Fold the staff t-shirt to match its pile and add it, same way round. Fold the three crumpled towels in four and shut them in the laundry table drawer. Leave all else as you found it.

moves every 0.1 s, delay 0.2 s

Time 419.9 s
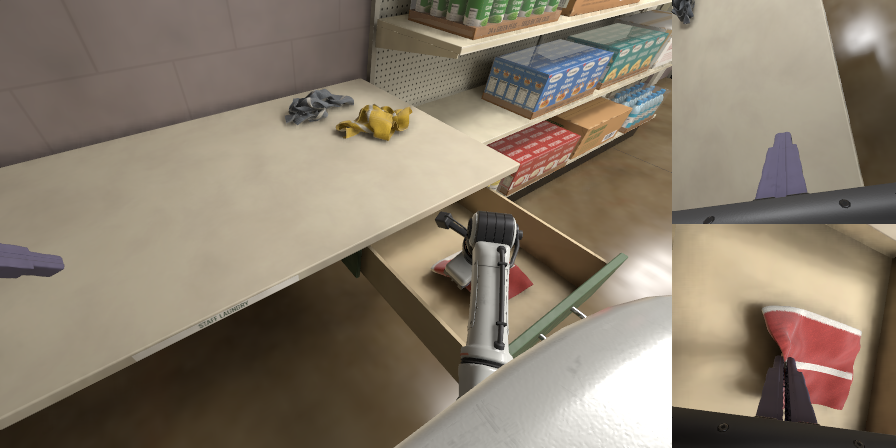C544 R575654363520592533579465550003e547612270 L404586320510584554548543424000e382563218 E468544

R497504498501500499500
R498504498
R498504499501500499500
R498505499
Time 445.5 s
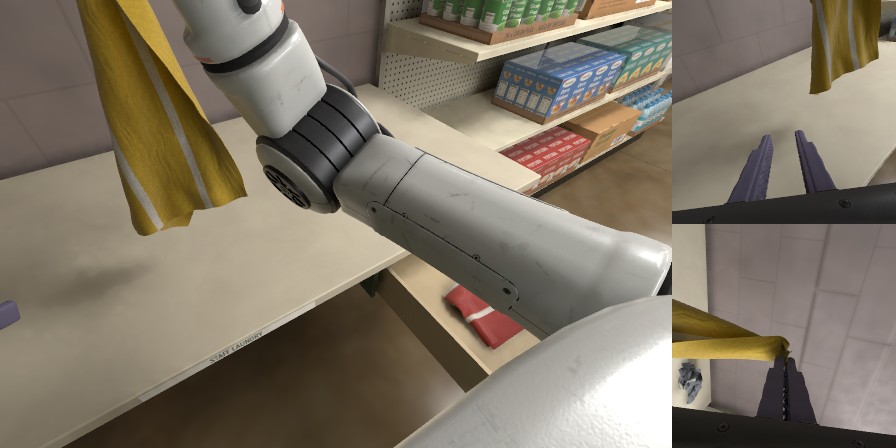C544 R442481359462521590489402518003e496535309 L402581300503547588600500496032e387576172 E468544

hold
hold
hold
hold
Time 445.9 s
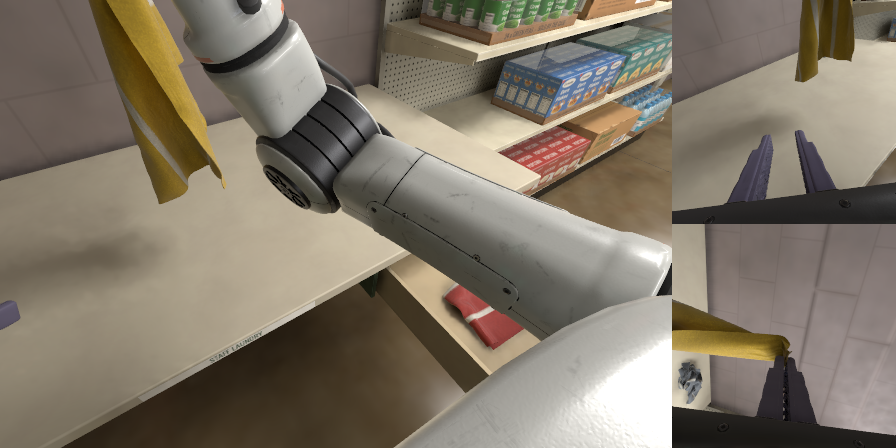C544 R442481359462521590489402518003e496535309 L402581300503547588600500496032e387576172 E468544

E506498
E527491
E558482
E587473
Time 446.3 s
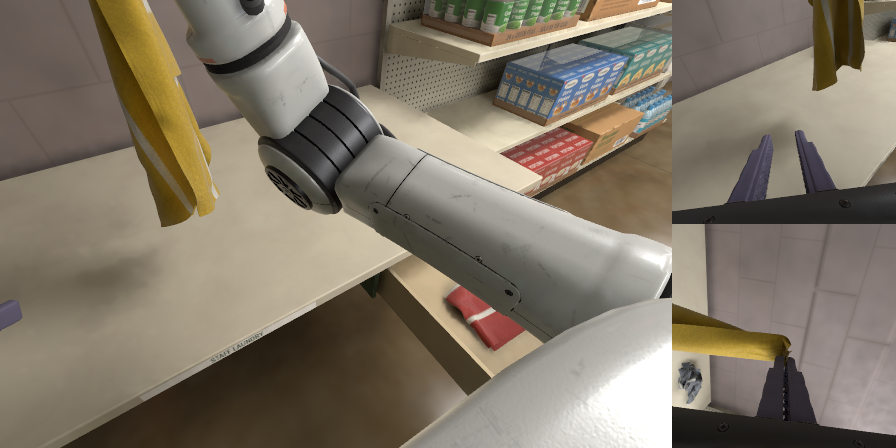C544 R446481361465521591489402518003e499536309 L404581303506547588600500493032e385577175 E470543

E602468
E596470
E569478
hold
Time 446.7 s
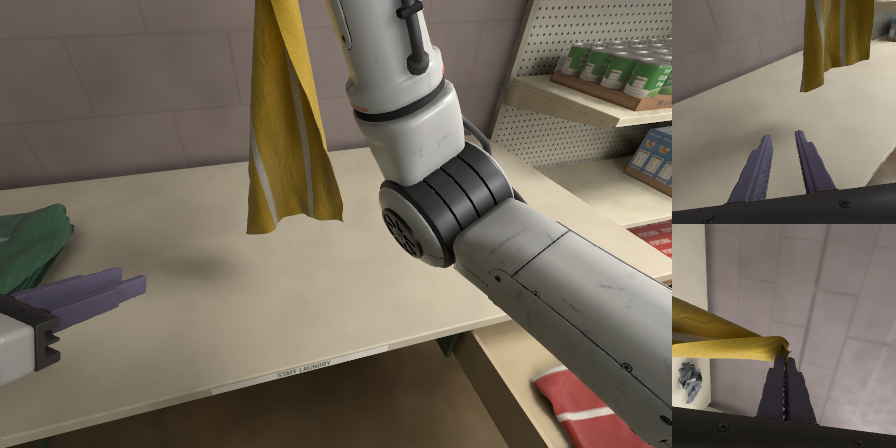C537 R501484370503521598497402521003e530538302 L440584333540547579589500455032e374579222 E493536

hold
hold
hold
hold
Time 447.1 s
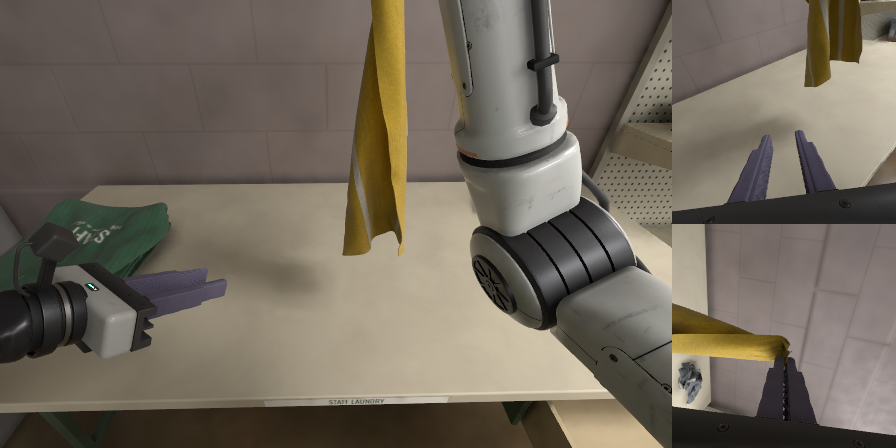C534 R519485368516521597500402521003e539539297 L454585339550547573583500444032e374580238 E500534

hold
hold
hold
hold
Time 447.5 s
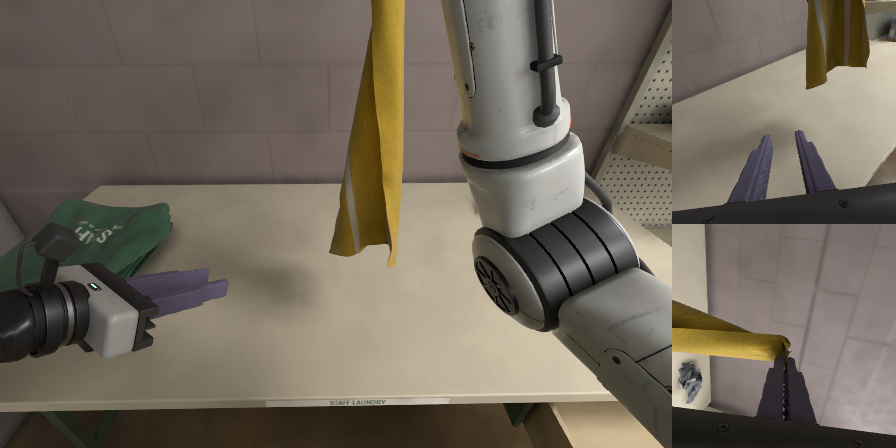C534 R519485368516521596500402521003e539539297 L454585339550547573583500444032e374580238 E500534

hold
hold
hold
hold
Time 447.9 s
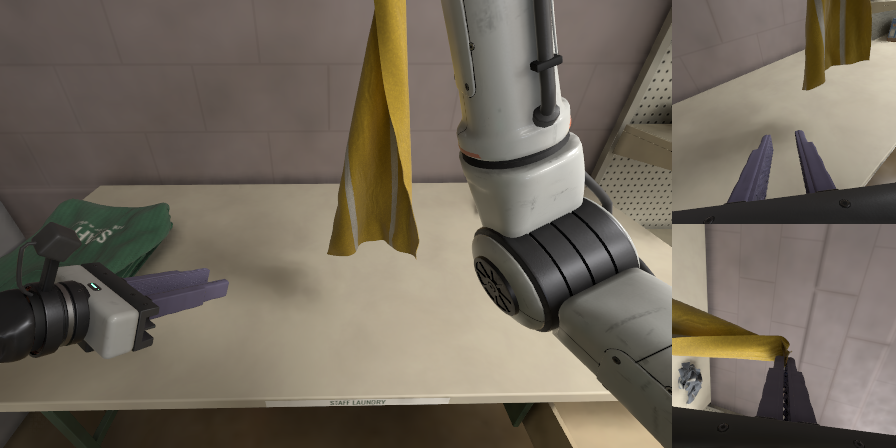C534 R519485368516521596500402521003e539539297 L454585339550547573583500444032e374580238 E500534

hold
hold
hold
hold
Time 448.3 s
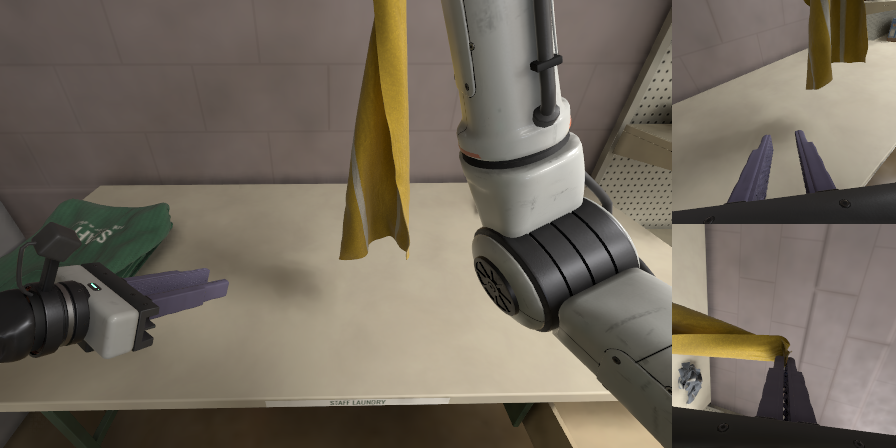C534 R519485368516521596500402521003e539539297 L454585339550547573583500444032e374580238 E500534

hold
hold
hold
hold
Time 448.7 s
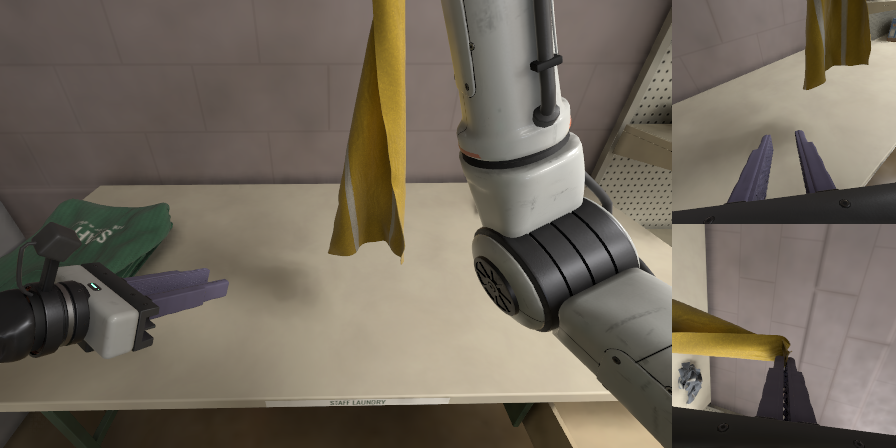C534 R519485368516521596500402521003e539539297 L454585339550547573583500444032e374580238 E500534

hold
hold
hold
hold
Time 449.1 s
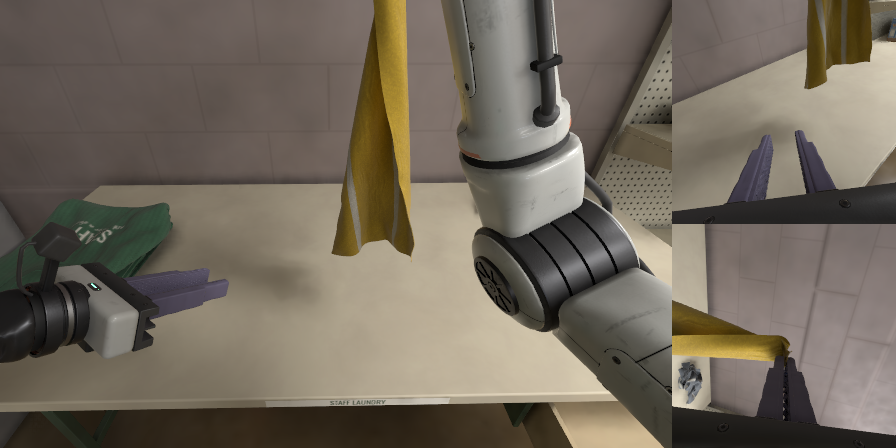C534 R519485368516521596500402521003e539539297 L454585339550547573583500444032e374580238 E500534

hold
hold
hold
hold
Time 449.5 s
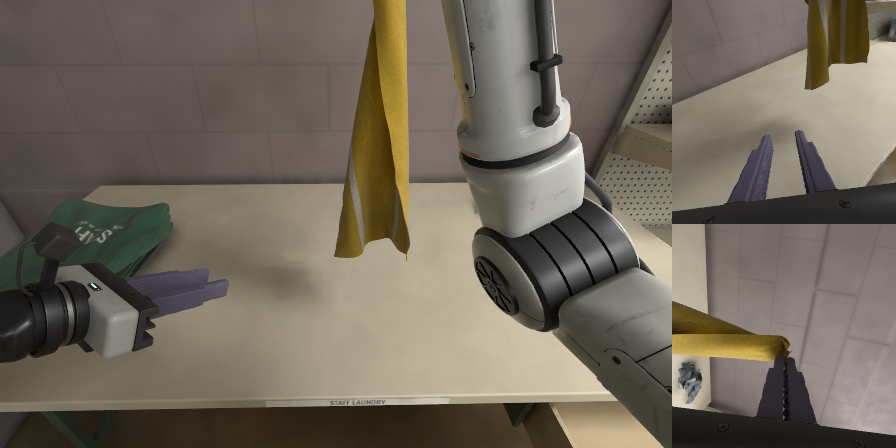C534 R519485368516521596500402521003e539539297 L454585339550547573583500444032e374580238 E500534

hold
hold
hold
hold
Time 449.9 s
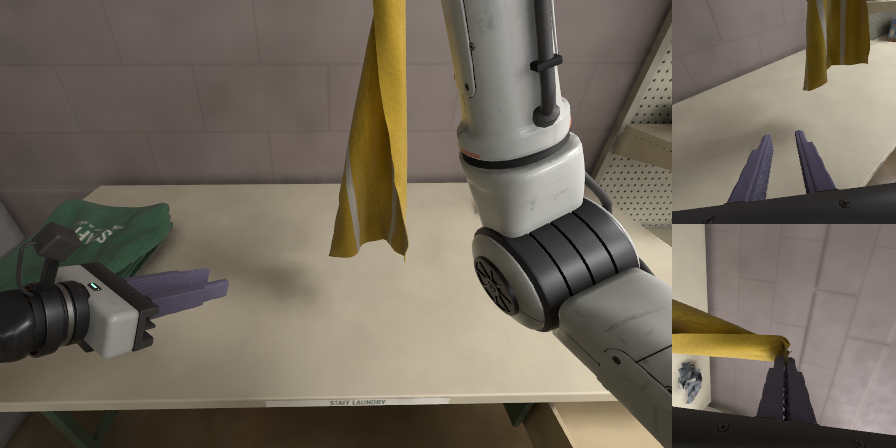C534 R519485368516521596500402521003e539539297 L454585339550547573583500444032e374580238 E500534

hold
hold
hold
hold
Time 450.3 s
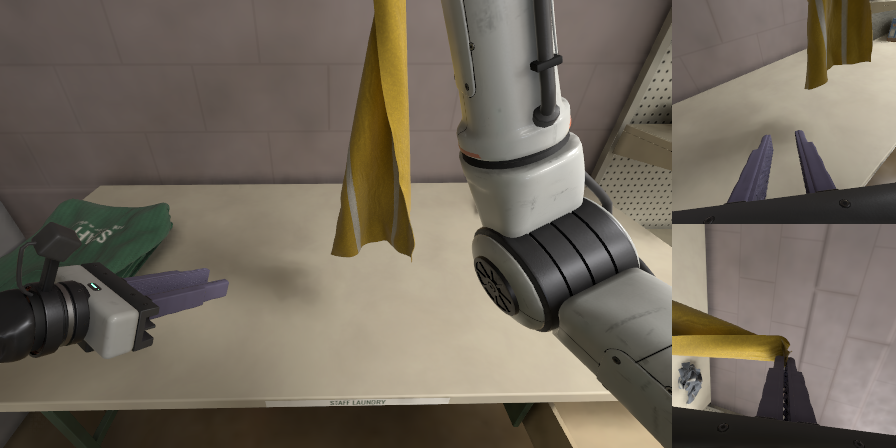C534 R519485368516521596500402521003e539539297 L454585339550547573583500444032e374580238 E500534

hold
hold
hold
hold
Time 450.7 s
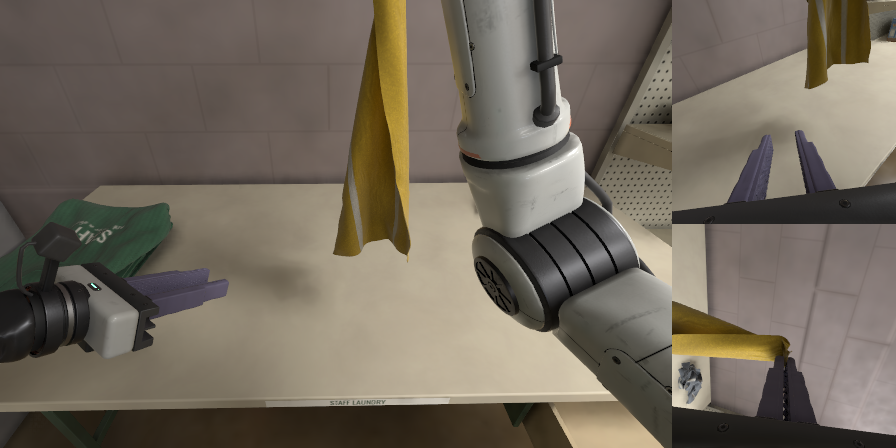C534 R519485368516521596500402521003e539539297 L454585339550547573583500444032e374580238 E500534

hold
hold
hold
hold
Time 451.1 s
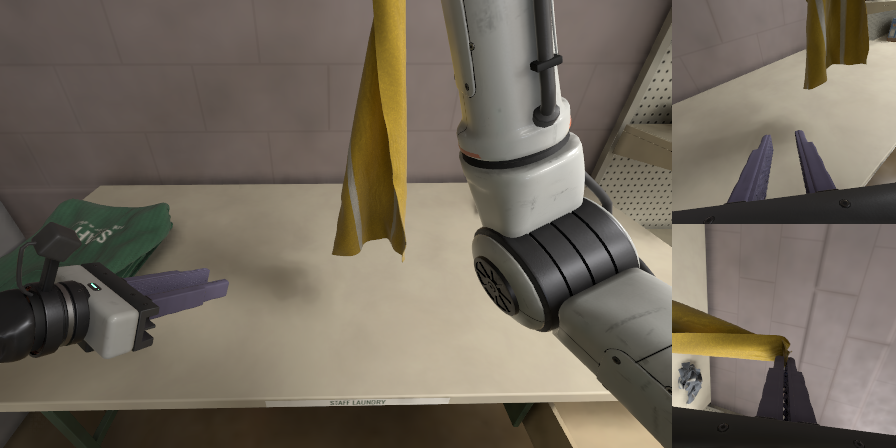C534 R519485368516521596500402521003e539539297 L454585339550547573583500444032e374580238 E500534

hold
hold
hold
hold
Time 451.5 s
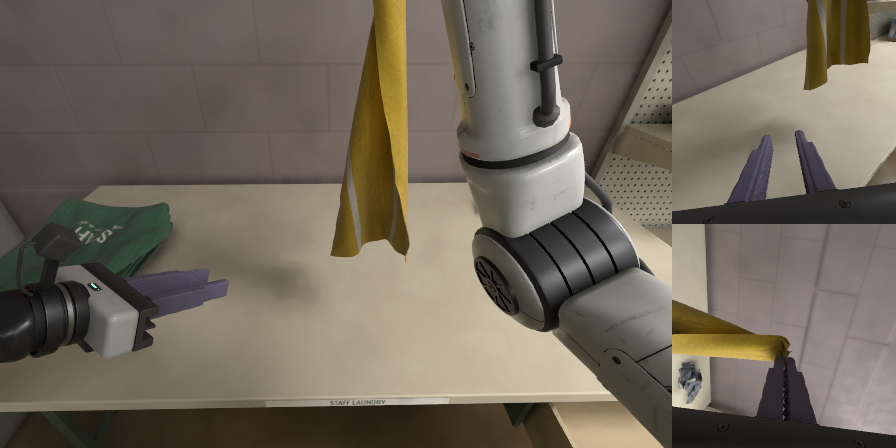C534 R519485368516521596500402521003e539539297 L454585339550547573583500444032e374580238 E500534

hold
hold
hold
Le497495500
Le490482501
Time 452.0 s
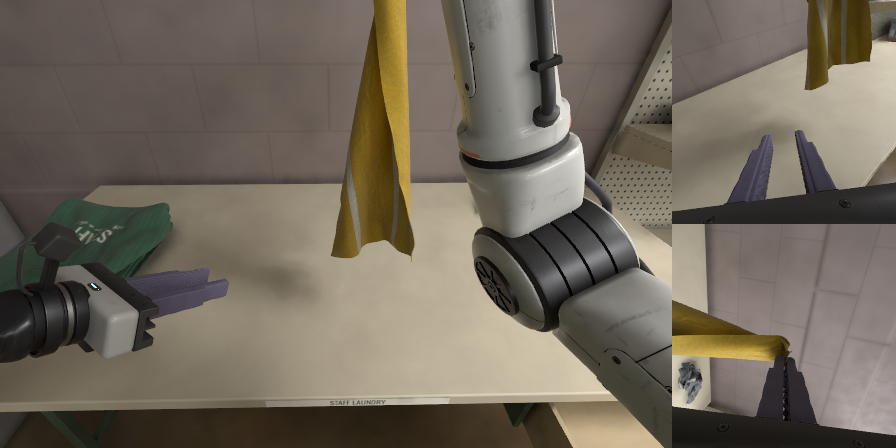C534 R519485368516521596500402521003e539539297 L454585339550547573583500444032e374580238 E500534

Le486472502
Le486470502
Le488472502
Le490474502
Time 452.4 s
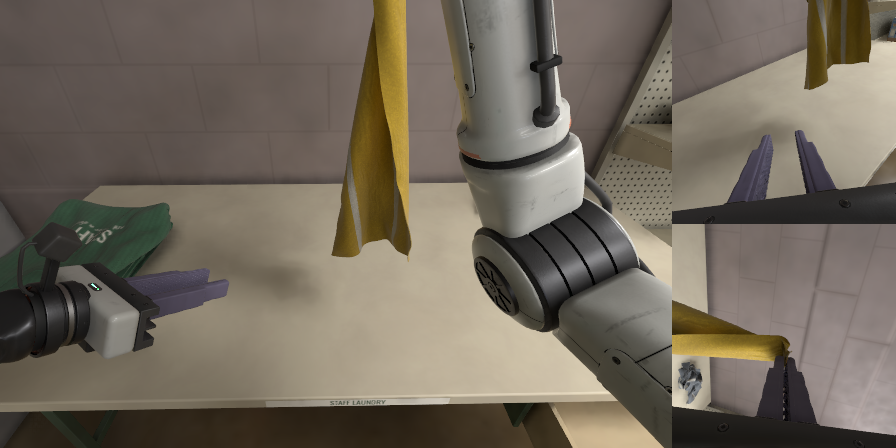C534 R519485368516521596500402521003e539539297 L454585339550547573583500444032e369570239 E500534

Le493477503
Le495480503
Le495481502
Le496483502
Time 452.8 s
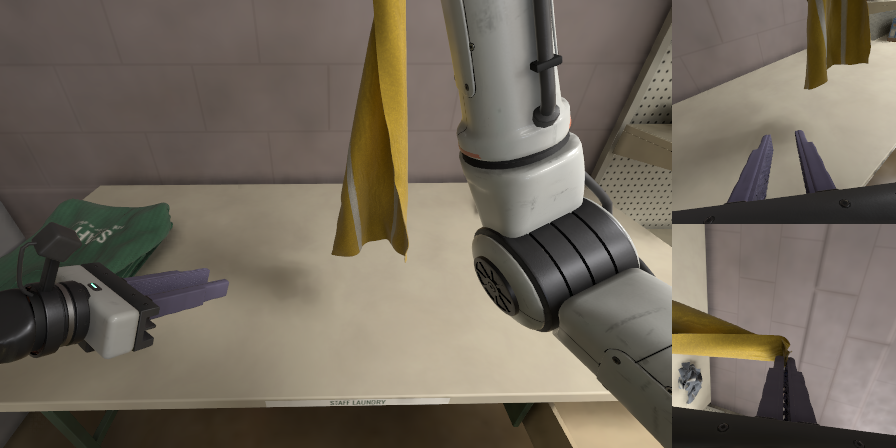C534 R519485368516521596500402521003e539539297 L454585339549547573583500444032e365560240 E500534

Le497485502
Le498486502
Le498487502
Le499490502
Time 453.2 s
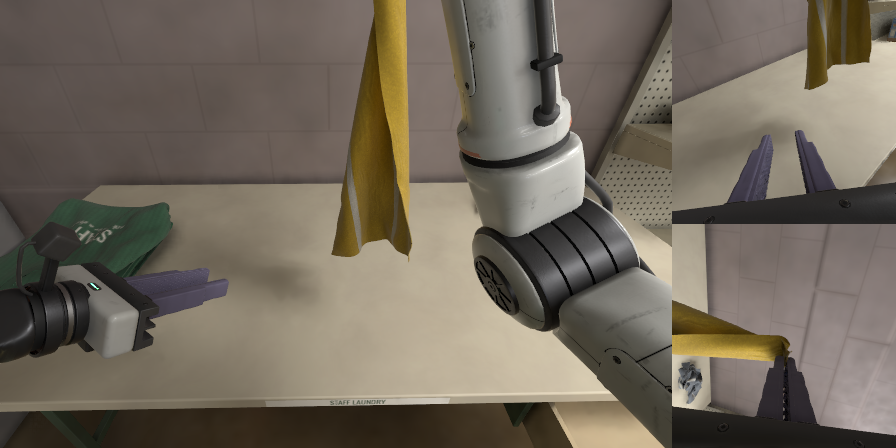C534 R519485368516521596500402521003e539539297 L454585339550547573583500444032e364553241 E500534

L502500500500500500504e499491503
L515501500504498498500
L529501500508497496500
L536501500510496494500
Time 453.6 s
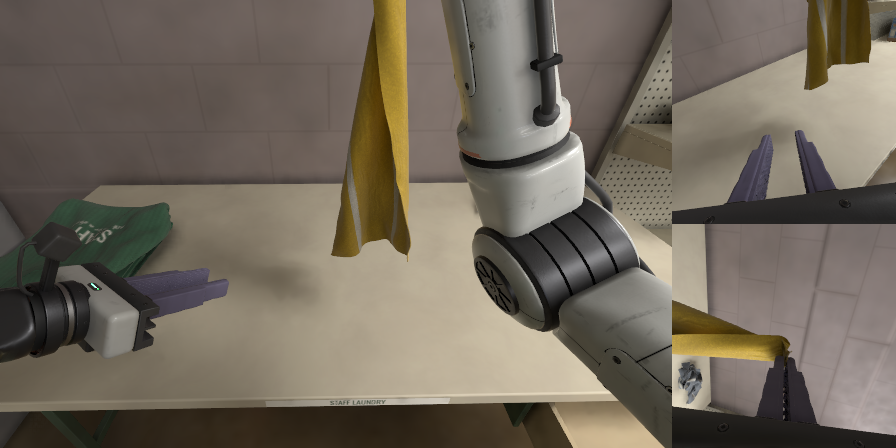C534 R519485368516521596500402521003e539539297 L455585339549546574583501444032e364551243 E500534

L537499500511495494500
L537499500511495494500
L536499500511495494500
L536499500511495494500
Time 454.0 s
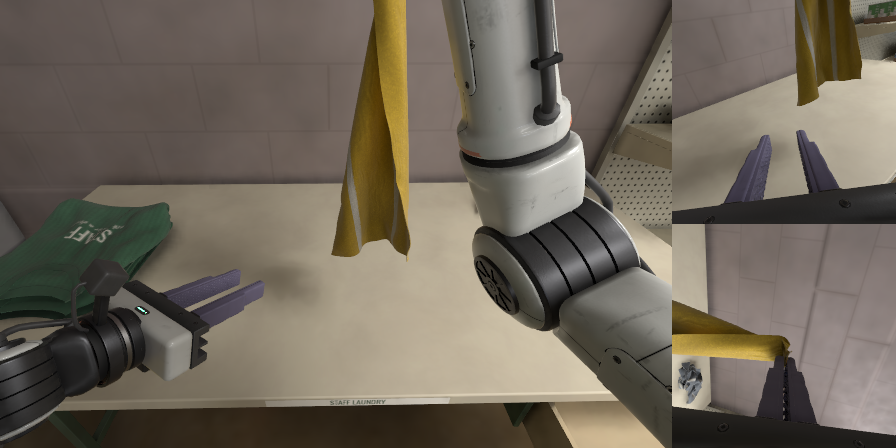C534 R519485368516521596500402521003e539539297 L471585339548531582586501449036e373569252 E500534

L536499500511495494500e538545509
L536499499511496494500
L535499499511495495500
L533500501510492496500
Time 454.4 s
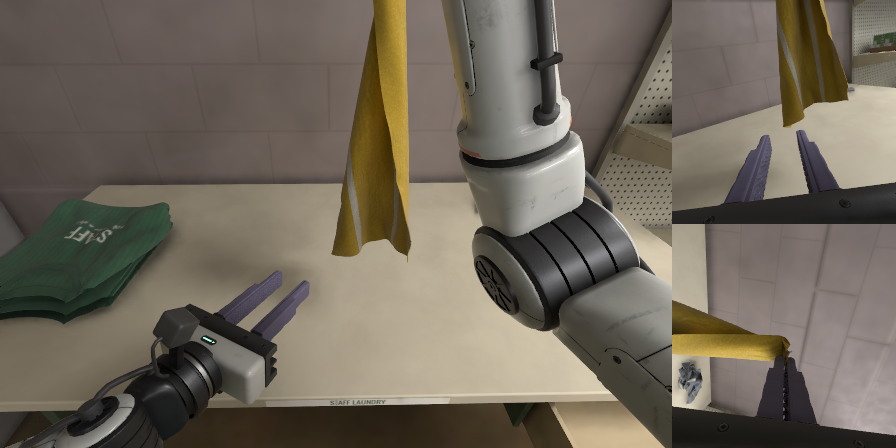C534 R519485368516521596500402521003e539539297 L487585339543512589590500456036e390590256 E500534

L532501502509490498500
L531501502508489499500e555527502
L530501502508488499500e556521503
L530501503508488498500e556515501
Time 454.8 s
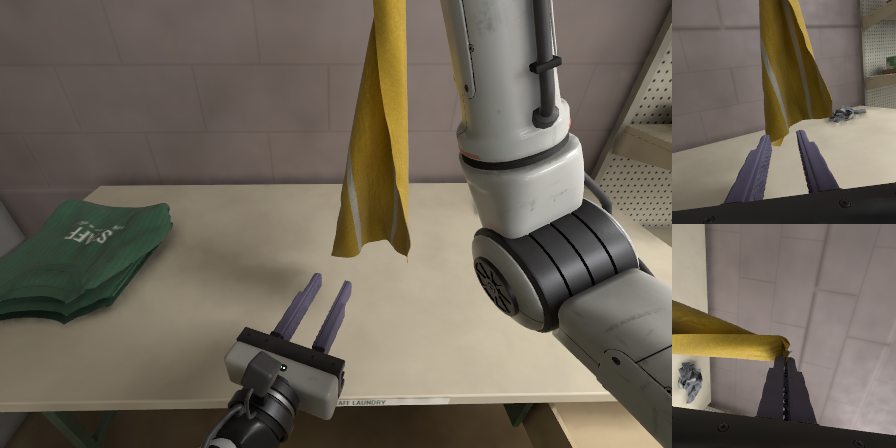C534 R519485368516521596500402521003e539539297 L502586339532497595595501468036e413606255 E500534

L530501502508488498500e556509500
L530501501508488499500
L531501501508488499500
L531502502508488499500
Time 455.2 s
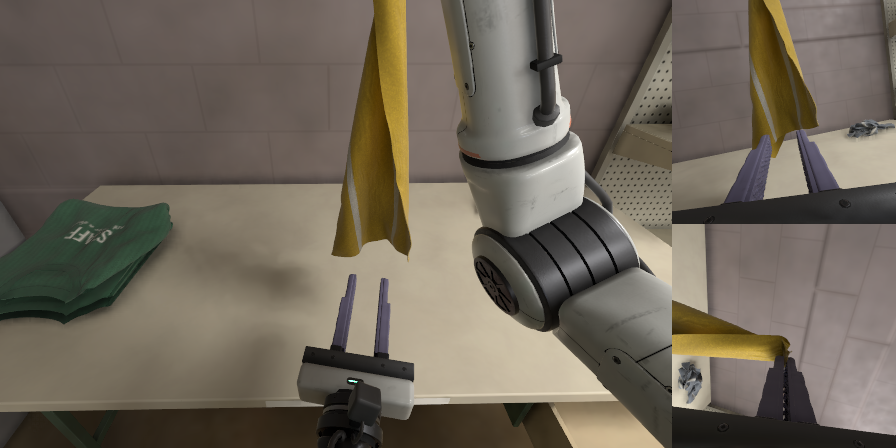C534 R519485368516521596500402521003e539539297 L515586340513484598599501487036e438610255 E500534

L529502502507489499500e552488507
L519501500505493499500e532489508
L506500500
hold
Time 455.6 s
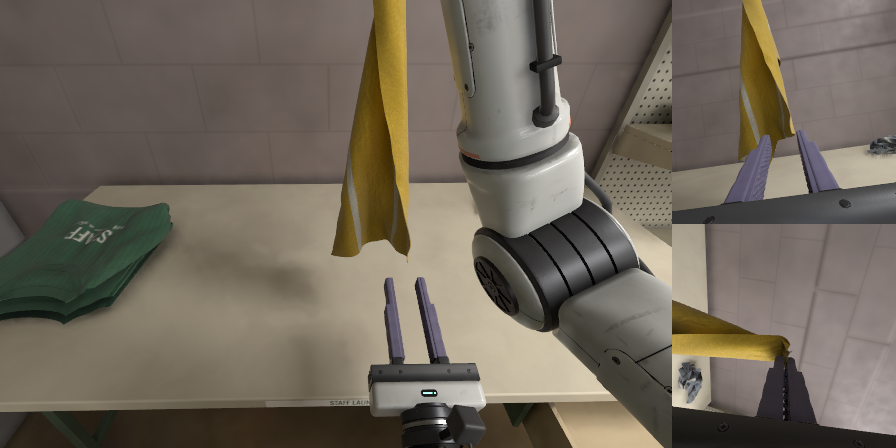C534 R519485368516521596500402521003e539539297 L528587340496473596600500504036e459606257 E500534

hold
hold
hold
hold
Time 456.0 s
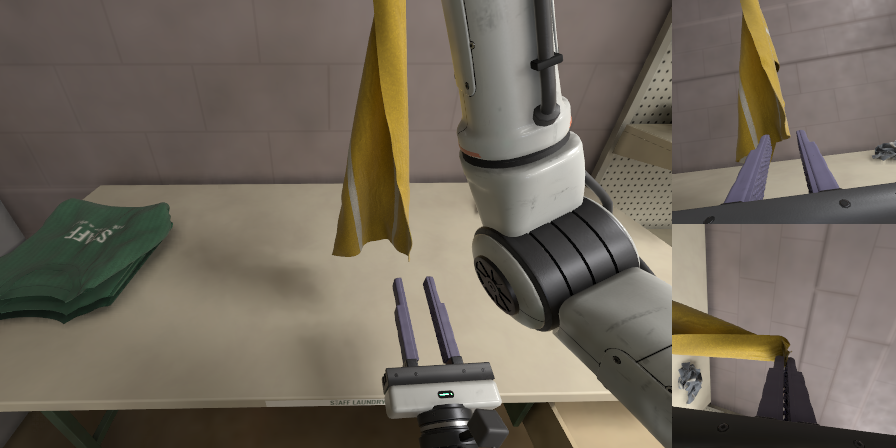C534 R519485368516521596500402521003e539539297 L529587341495472596600500505036e459606257 E500534

L500501501
hold
L500500501
hold
hold
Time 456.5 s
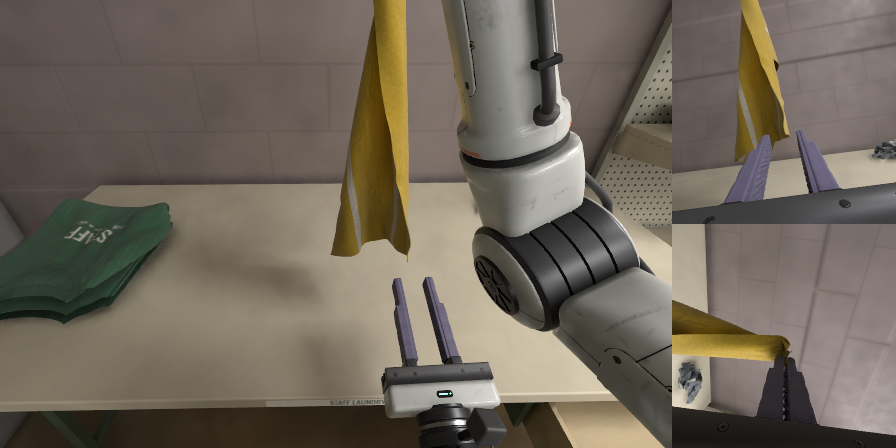C534 R519485368516521596500402521003e539539297 L529587341495472596600500505036e459606258 E500534

L499497508
L498494515
L499493518
L499493518
L499493518
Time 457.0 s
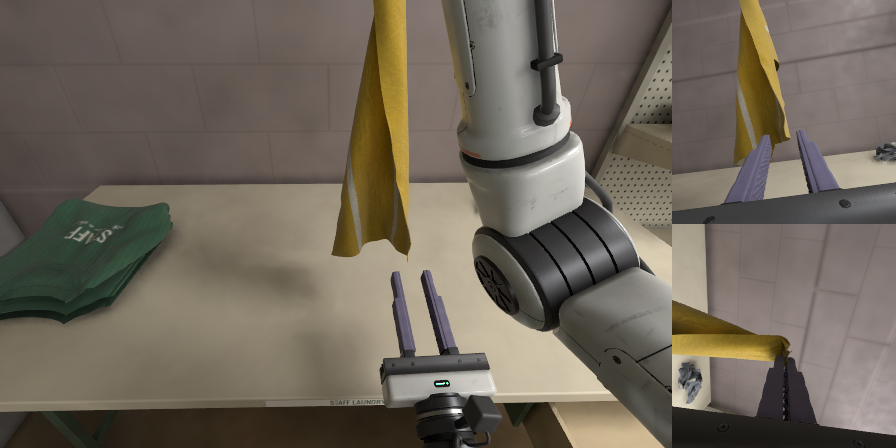C534 R519485368516521596500402521003e539539297 L528586344495472596600500505036e459605259 E500534

L498493518
L498493518
L499494516499501501500
L499496510
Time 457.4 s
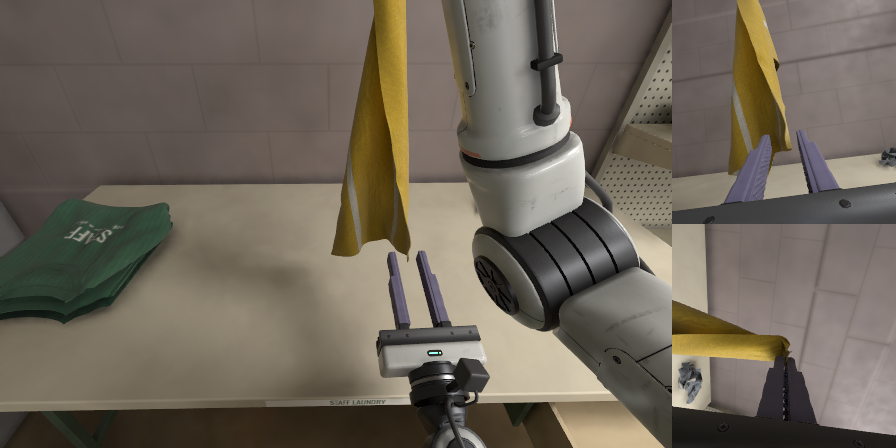C534 R519485368516521596500402521003e539539297 L528582353495472596600500505036e460602264 E500534

L499499503500500500500
L500500500
hold
hold
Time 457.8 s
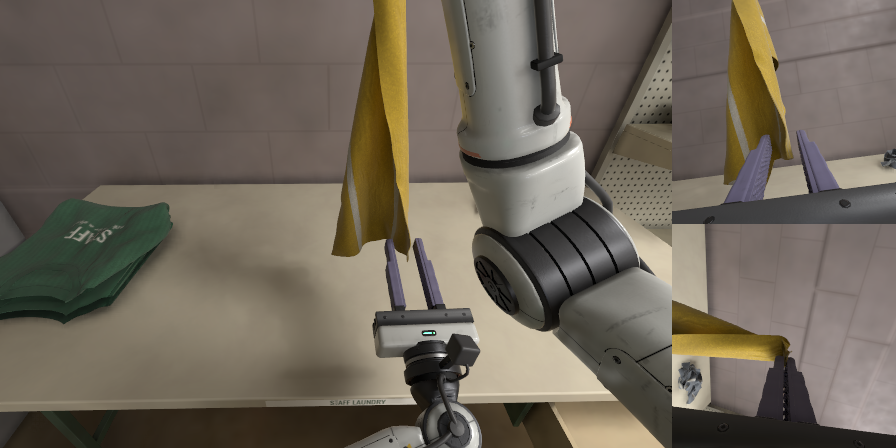C534 R519485368516521596500402521003e539539297 L527581357496473596600500505036e460601265 E500534

hold
L500500500500500500496
hold
hold
L500500500500500500496
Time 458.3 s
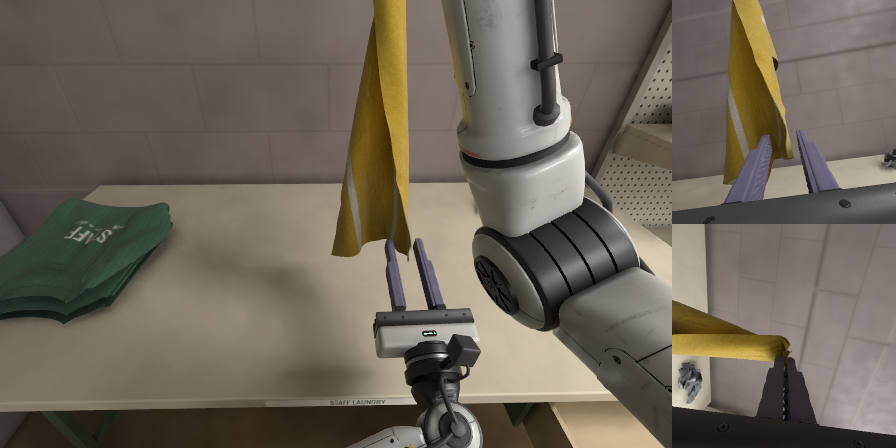C534 R519485368516521596500402521003e539539297 L527581357496473596600500505033e460601265 E500534

hold
L500500500500500500496
hold
L500500500500500500496
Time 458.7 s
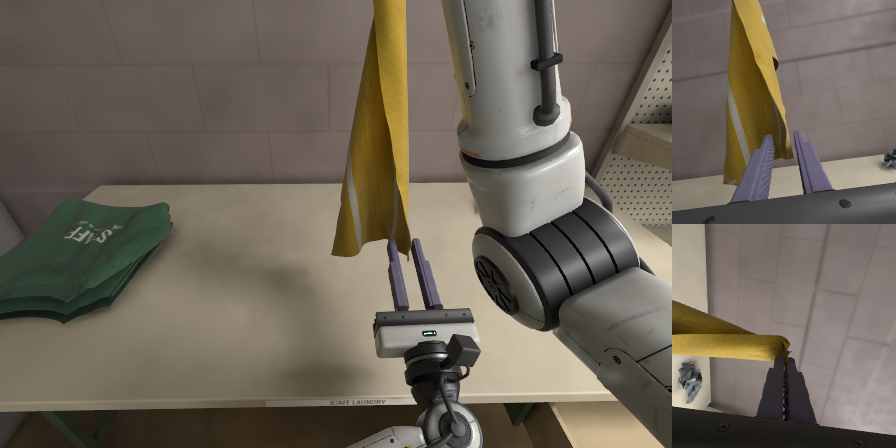C534 R519485368516521596500402521003e539539297 L527581357496473596600500505024e460601265 E500534

hold
L500500500500500500496
hold
L500500500500500500496
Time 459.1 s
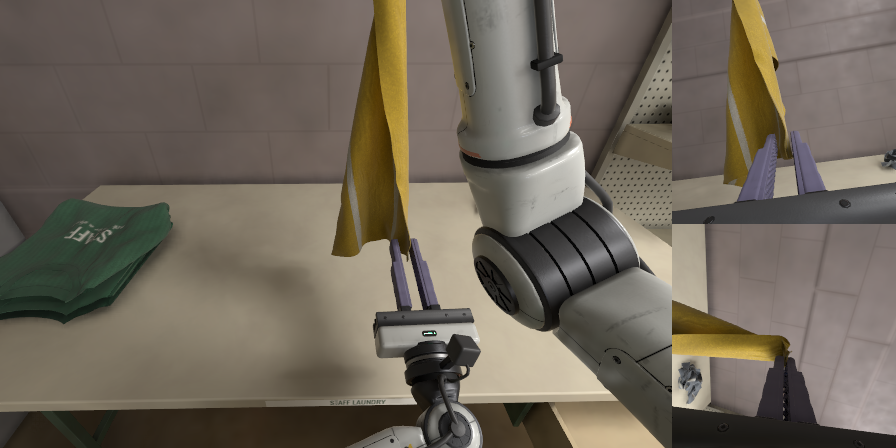C534 R519485368516521596500402521003e539539297 L527581357496473596600500505016e460601265 E500534

hold
L500500500500500500497
hold
L500500500500500500497
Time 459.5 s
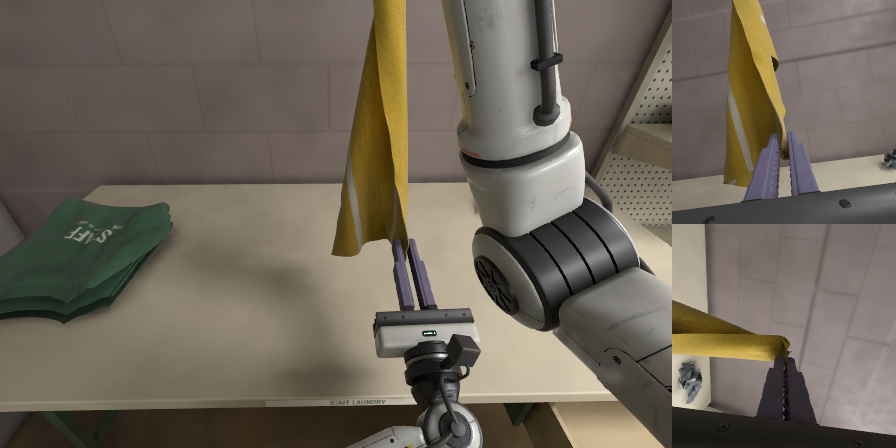C534 R519485368516521596500402521003e539539297 L527581357496473596600500505008e460601265 E500534

hold
L500500500500500500497
hold
hold
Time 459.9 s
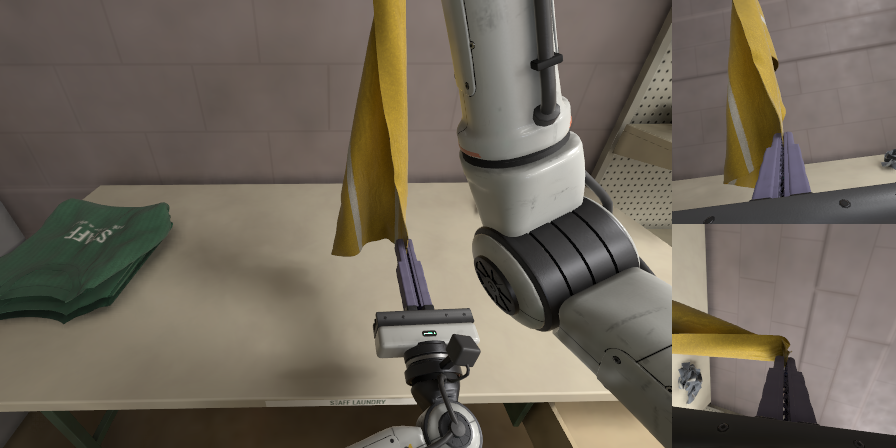C534 R519485368516521596500402521003e539539297 L527581357496473596600500505002e460601265 E500534

L500500500500500500506
hold
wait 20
Re508497502
Re522489505
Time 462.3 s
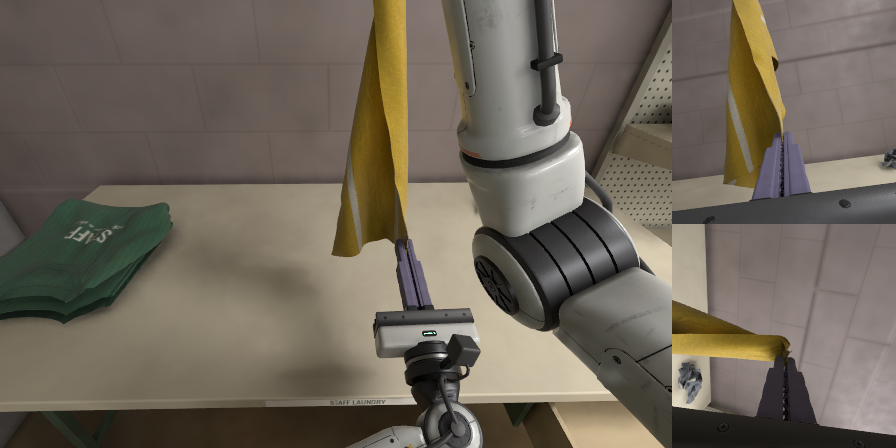C534 R519485368516521596500402521003e539539297 L527581357496473596600500505002e460601265 E500534

Re529485505
R500500500e532481504 Le499500502
Re532478502
Re531476499
